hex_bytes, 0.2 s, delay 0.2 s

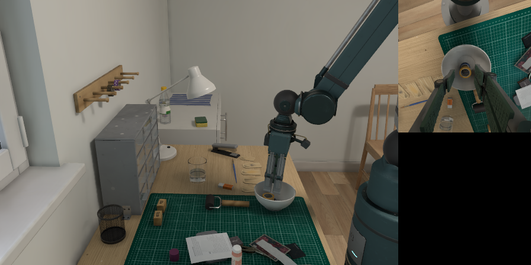R 265 622 1089, -6 100 2, -35 0 -94, 57. Camera 1474, 0 36 93, 100 1 0

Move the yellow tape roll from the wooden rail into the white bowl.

7877FF69681472E7FDA6D
